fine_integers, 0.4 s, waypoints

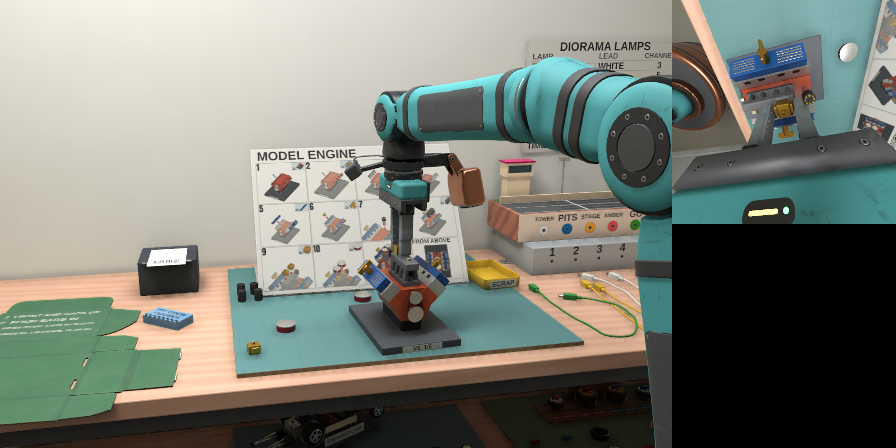R 656 345 158, 0 1 -100, 92 40 0, 28. Camera -433 289 473, 96 15 -24, 15 -99 -1
65633,34494,15831,-17181,-26254,-66,2804

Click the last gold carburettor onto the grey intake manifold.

65609,34534,16414,-17072,-26286,-18,3468
